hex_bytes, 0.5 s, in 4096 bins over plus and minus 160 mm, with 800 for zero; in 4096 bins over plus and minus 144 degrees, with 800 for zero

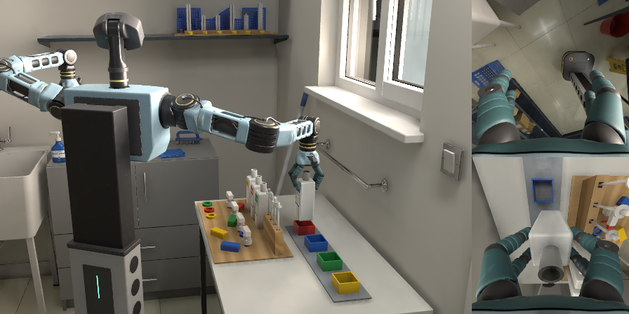R 251 615 1735, -1 100 1, -98 -1 -18, 50, tips 19 -32 130, 19 34 131, -19 33 131, -19 -33 131. L -688 404 2081, 0 100 0, 95 0 -31, 112, tips 19 66 131, 19 -66 131, -19 -66 131, -19 66 131. Base. Camera 840, 0 28 96, 100 0 0

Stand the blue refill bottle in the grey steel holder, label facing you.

A6E744971800800800B088008008008008008008008008008008008007FC8047FE800800800000800800800800800800800800800800800800800800800
